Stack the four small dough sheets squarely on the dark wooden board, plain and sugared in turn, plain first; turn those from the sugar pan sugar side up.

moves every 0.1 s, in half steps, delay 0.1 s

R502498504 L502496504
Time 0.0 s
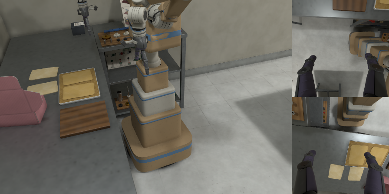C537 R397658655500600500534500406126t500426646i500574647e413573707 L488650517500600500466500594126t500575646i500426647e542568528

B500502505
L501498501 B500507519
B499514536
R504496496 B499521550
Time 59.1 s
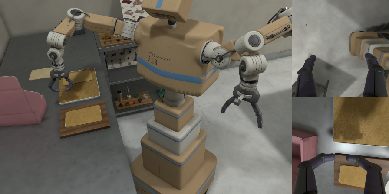C537 R373700543490599497596511527024t500479630i500520630e401618593 L584671439500600501423500564126t500575646i500426647e626590474

R467494584503500497500
R479494562
R490496534
R498496511
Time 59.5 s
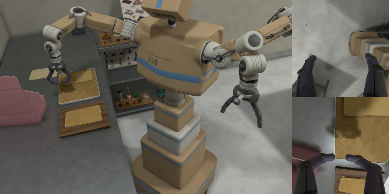C537 R367699560492600497596508528024t500479630i500520630e402620605 L584671439500600500423500564126t500575646i500426647e625590474

hold
hold
hold
R501498501
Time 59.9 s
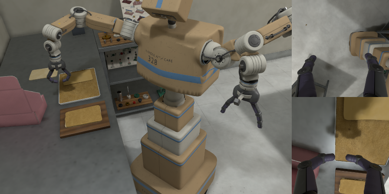C537 R366699562492600498596508528024t500479630i500520630e402620606 L584671439500600500423500564126t500575646i500426647e625590474

hold
R501498499
hold
hold
hold
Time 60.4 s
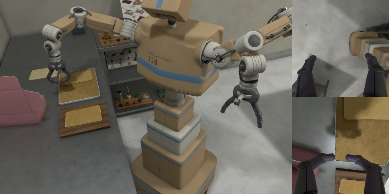C537 R366699562492600498596508528024t500479630i500520630e402620605 L584671439500600500423500564126t500575646i500426647e625590474

B499498500
B495492498
B490484495
B485476492
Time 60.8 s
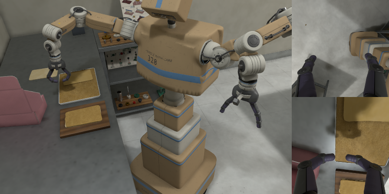C537 R365699564492600498596508527024t500479630i500520630e401620607 L583671441500600501423500564126t500575646i500426647e625590476

B480468490
B476461489
B474457487
B471454486
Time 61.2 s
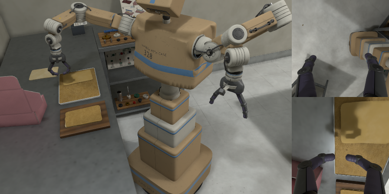C537 R360699586492600498597508524024t500479630i500520630e398620626 L574671456500600500425500567126t500575646i500426647e618590488

B470453485
B471453485
B472455486
B474458488
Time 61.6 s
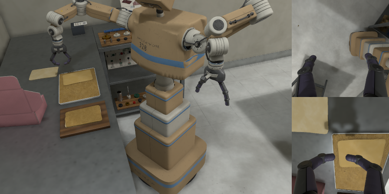C537 R354699617492600498598508520024t500479630i500520630e394620654 L562670478500600500428500570126t500575646i500426647e607590507

B477463489
B481469490
B485476492
B490484495
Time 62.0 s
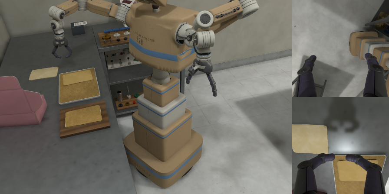C537 R351699640492600498598508517024t500479630i500520630e391620677 L553670494500600500431500572126t500575646i500426647e600590522

B496493498
hold
hold
hold
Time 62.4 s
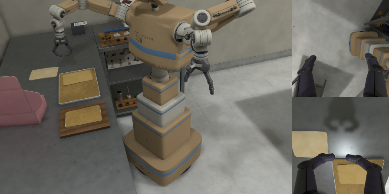C537 R350699643492600499598508516024t500479630i500520630e391620682 L552671496500600500431500573126t500575646i500426647e598590526

hold
hold
hold
hold
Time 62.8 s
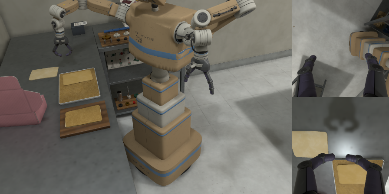C537 R350699644492600499598508516024t500479630i500520630e391620683 L552670496500600500431500573126t500575646i500426647e598590526

R483512492
R463526485
R447540478500498500500
R439548474
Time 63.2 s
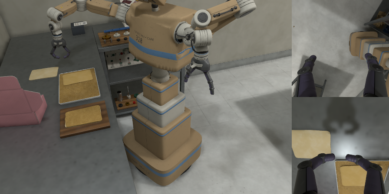C537 R345704641492600499598508516024t500479630i500520630e390621678 L552671496500600500431500573126t500575646i500426647e598590526

R441552476500498503500
R448558480499498504500
R470556489e495556452
R490548496e496548478
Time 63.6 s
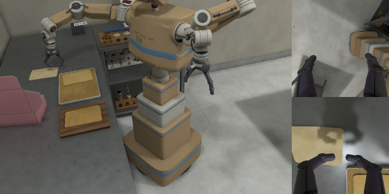C537 R333716636492600499598508518024t500479630i500520630e386629661 L552671496500600500431500573126t500575646i500426647e598590526

R500526503
R503506503
hold
hold
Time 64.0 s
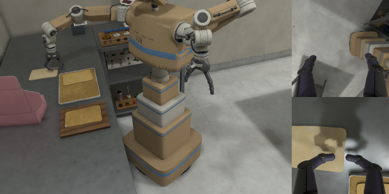C537 R332721636491600498598509518024t500479630i500520630e386635659 L552671496500600500431500573126t500575646i500426647e598590526

hold
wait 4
R503506500
R504516498
R503514500
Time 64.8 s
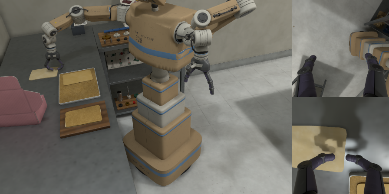C537 R332722636491600498598509518024t500479630i500520630e386635659 L552671496500600500431500573126t500575646i500426647e598590526

R501506501
R494500500
R486498498
R484494496500500503500
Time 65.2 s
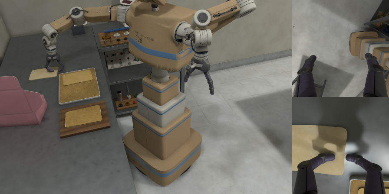C537 R332724636491600498598509517024t500479630i500520630e386637657 L552671496500600500431500573126t500575646i500426647e598590526

R487490496499500507500
R487484499499500510500
R489482500499500510500
R493484499498500509500
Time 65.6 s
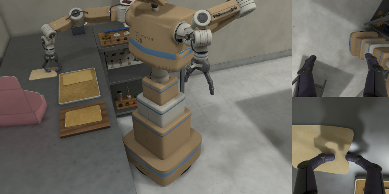C537 R328723635487599498598513517024t500479630i500520630e386637656 L552671496500600500431500573126t500575646i500426647e598590526

R496488499497500506500
R497492500499500504500
R497494500499500504500
R497496500499500504500
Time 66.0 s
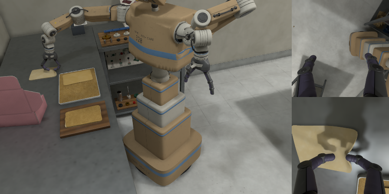C537 R326721635483598497597518517024t500479630i500520630e386635659 L552671496500600500431500573126t500575646i500426647e598590526

R499496501
R499496501500500503500
R500494500
R516494504501500493500
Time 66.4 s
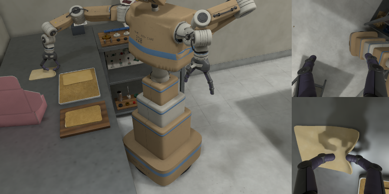C537 R325721635480598496596520517024t500479630i500520630e386635660 L552671496500600500431500573126t500575646i500426647e598590526

R531496507502500486500
R534506507504500484500
R527516506504500487500
R516516504501500493500
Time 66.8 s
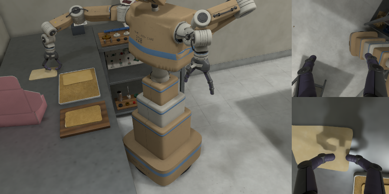C537 R329721635488599498598512517024t500479630i500520630e386635658 L552671496500600500431500573126t500575646i500426647e598590526

R503512503
R494506500
R490500499500500503500t500506500i500495500
R493496499499498504500
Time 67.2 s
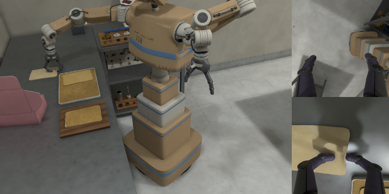C537 R330724636491600498598509517024t500479630i500520630e386638655 L552671496500600500431500573126t500575646i500426647e598590526

R497496500499500507500
Rt500503500i500495500
R503496503499500504500i500495500
R504496501t500502500
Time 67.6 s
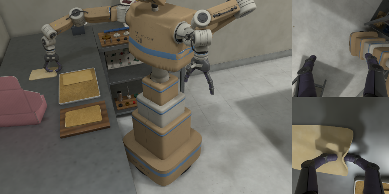C537 R329724635488599498598513518013t500485630i500515630e386637656 L552671496500600500431500573126t500575646i500426647e598590526

R506494503t500503500i500495500
R506494503t500504500i500495500
R506496503t500504500i500495500
Rt500504500i500495500
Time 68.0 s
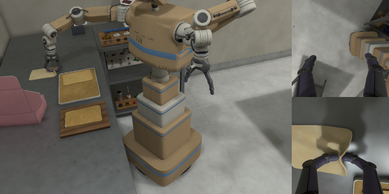C537 R329724635486599498597514518004t500489630i500510631e386636659 L552671496500600500431500573126t500575646i500426647e598590526

Rt500504500i500495500
R503496500t500505499i500497499
Rt500502498i500495497
R504490501501500499500t500505496i500491494
R506484503500500497500t500507495i500487492
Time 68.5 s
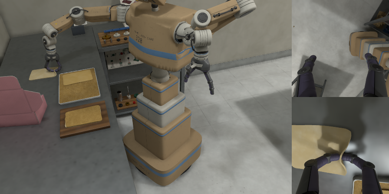C537 R329724635486599498597514518002t500491631i500509632e386636660 L552671496500600500431500573126t500575646i500426647e598590526

R509476502501500496500
R510470504501500496500
R513466504501500496500
R513468504501500496500
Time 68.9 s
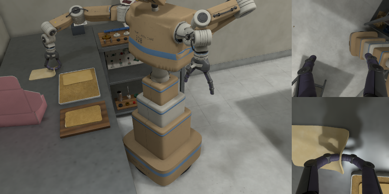C537 R330719636489599498598511518000t500491630i500508631e386634659 L552671496500600500431500573126t500575646i500426647e598590526

R509478502
R507490501500500497500
hold
hold
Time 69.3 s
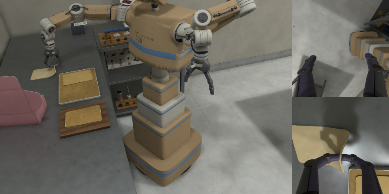C537 R332715636492600499598509518000t500491630i500508631e386632659 L552671496500600500431500573126t500575646i500426647e598590526

hold
hold
R509464502499500507500
R514430502496500516500
R520406502495500523500
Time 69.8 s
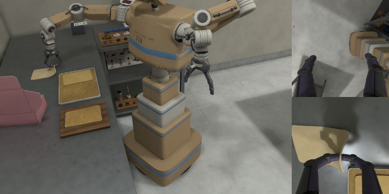C537 R332713636490599499598510518000t500491630i500508631e386630661 L552671496500600500431500573126t500575646i500426647e598590526

R521398500495500523500e517452564
R525394499497500519500e520448546
R530396497498500514500e524444533
R537400496499500510500e528438523
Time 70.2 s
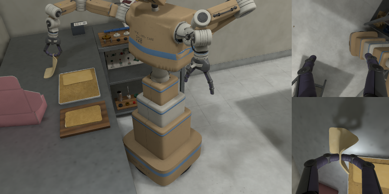C537 R336692636474596495595527517000t500491630i500508631e390619678 L552671496500600500431500573126t500575646i500426647e598590526

R545404495499500507500e529436513
R562418486e529440504
R578436477501500496500e528442493
R589462468502500489500e523450481
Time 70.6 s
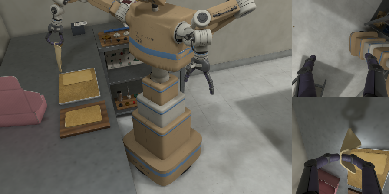C537 R346672634467594494593533517000t500491630i500508631e396606682 L552670496500600500431500573126t500575646i500426647e598590526

R596482463504502484500e519460474
R599494460502502483500e517462470
R597498462502500483500e517464470
R599498460502500483500e513472465
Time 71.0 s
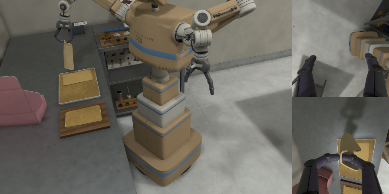C537 R365667626475597496595525516000t500491630i500508631e401597679 L552671496500600500431500573126t500575646i500426647e598590526

R600498459502500483500e510480463
R600500459502500483500e507482460
R599500460502500483500e507484460
R599498460503500481500e507486457
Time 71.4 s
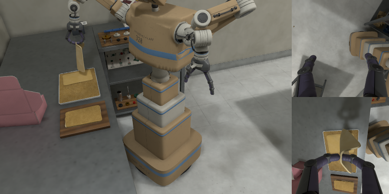C537 R386667617485599498598515516000t500491630i500508631e404591672 L552671496500600500431500573126t500575646i500426647e598590526

R599498460503500481500e506488454
R601498457501500482500e508490453
R600500459501500482500e508494453
R600500459502500483500e508496450
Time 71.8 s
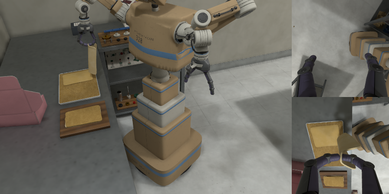C537 R407667608495600500599505516000t500491630i500508631e406588663 L552671496500600500431500573126t500575646i500426647e598590526

R602500460502502483500t500507496e509498446
R600498462501502482500e509500446
R596498463501500482500e503508443
R577498470501500484500
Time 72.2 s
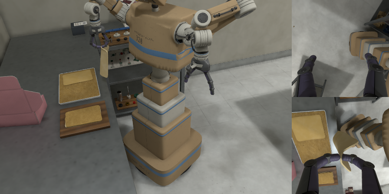C537 R428667600506600501599494514000t500491630i500508631e408587652 L552671496500600500431500573126t500575646i500426647e598590526

R557498479501500487500
R532498489
hold
hold
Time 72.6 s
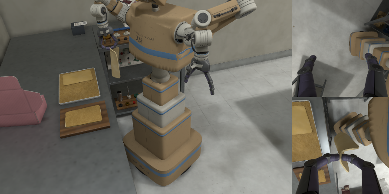C537 R440667594513599502598487514000t500491630i500508631e409588644 L552671496500600500431500573126t500575646i500426647e598590526

hold
hold
hold
R500498503
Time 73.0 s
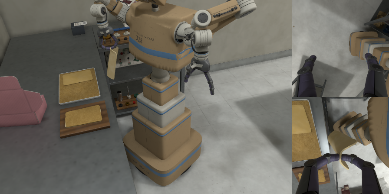C537 R441667594513599502598486514000t500491630i500508631e409588644 L552671496500600500431500573126t500575646i500426647e598590526

hold
R499498504
hold
hold
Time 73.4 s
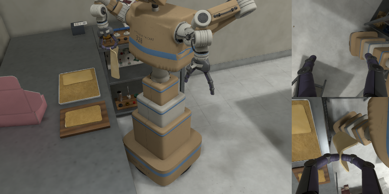C537 R440667594514599502598486514000t500491630i500508631e408588645 L552671496500600500431500573126t500575646i500426647e598590526

hold
B502503501
B507512504
B514526507
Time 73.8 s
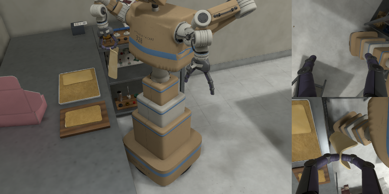C537 R440668594514599502598486514000t500491630i500508631e408588644 L553671496500600500431500572126t500575646i500426647e598590526

B521538510
B525544513
B526546514
B523541512
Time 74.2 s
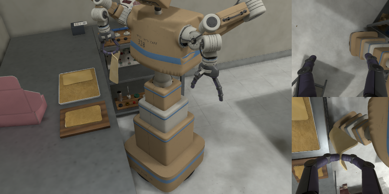C537 R445668575514599502598486517000t500491630i500508631e412588624 L560671480500600500429500570126t500575646i500426647e605590512

B518533509
B511520506
B505509503
B507512503
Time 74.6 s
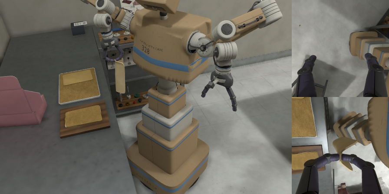C537 R451667557513599503597486520000t500491630i500508631e416588607 L569671466500600501427499568126t500575646i500426647e612590499

B515524507
B523536511
B527543512
B528545513
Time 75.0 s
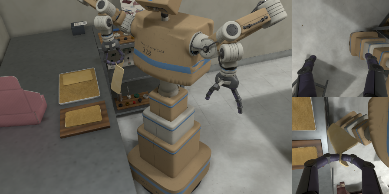C537 R454668546514599503597486522000t500491630i500508631e419588593 L573670457500600500426500567126t500575646i500426647e616590489

B527543512
B522534510
B514523507
hold
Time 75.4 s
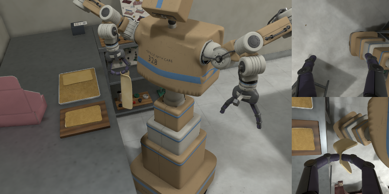C537 R461668522513599504596486525000t500491630i500508631e423588569 L584671437500600501423499564126t500575646i500426647e625590473

hold
hold
hold
hold
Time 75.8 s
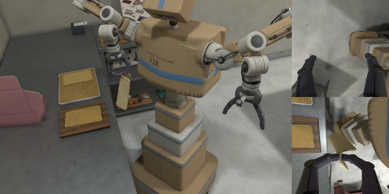C537 R462667521513599503596486526000t500491630i500508631e424588567 L585670437500600500423500564126t500575646i500426647e627590472

hold
hold
hold
hold
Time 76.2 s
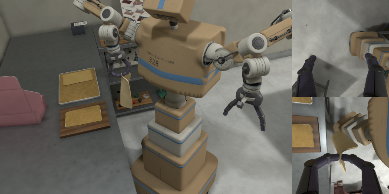C537 R462668520513599504596486526000t500491630i500508631e424588566 L585671436500600501423500564126t500575646i500426647e627590471

hold
hold
hold
hold
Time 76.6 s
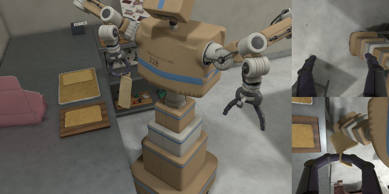C537 R462668520513599504596486526000t500491630i500508631e424588566 L585671436500600500423500564126t500575646i500426647e627590471

R493530513
R485564519500502500500
R479580511
R473582500
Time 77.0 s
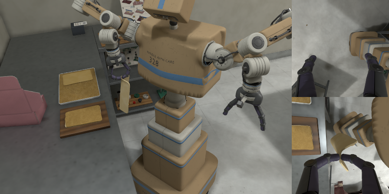C537 R461675522513599504596486525000t500491630i500508631e421592565 L585671436500600500423500564126t500575646i500426647e627590471

R456570492
R437550486e477532498
R423526484497500503500e485516508
R417508481497500506500e491506510
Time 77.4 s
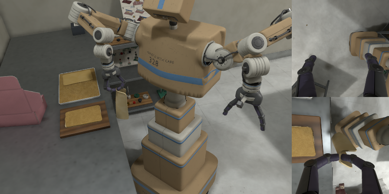C537 R451690520514599504596486525000t500491630i500508631e415601562 L585671436500600500423500564126t500575646i500426647e627590471

R413500480497500506500e496504507
R413498477496500507500
R411496478498500509500
R416496480499500507500
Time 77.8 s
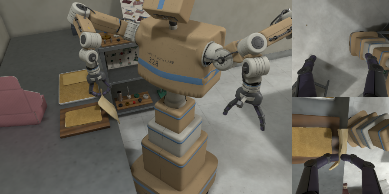C537 R432692515510599503596489525000t500491630i500508631e414603564 L585671436500600500423500564126t500575646i500426647e627590471

R414496478497500506500
R416500480496500507500
R417512481
R418528480
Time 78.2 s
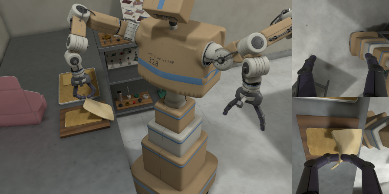C537 R413692510507600502597493525000t500491630i500508631e414604562 L585671436500600500423500564126t500575646i500426647e627590471

R421542479e495554458
R431552483e495564455
R441558487e500562459
R449556488e505564459
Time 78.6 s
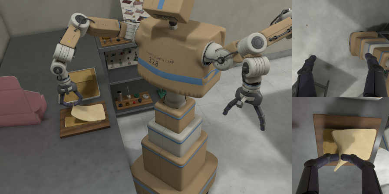C537 R396701506506600502597494525000t500491630i500508631e413614554 L585671436500600500423500564126t500575646i500426647e627590471

R460548490
R470540494
R481530497
R490518499e508532483
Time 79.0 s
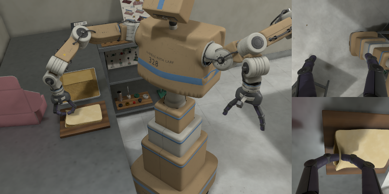C537 R387712503506600501597494525000t500491630i500508631e415626546 L585671436500600500423500564126t500575646i500426647e627590471

R496508502e505522488
R500506503
hold
hold
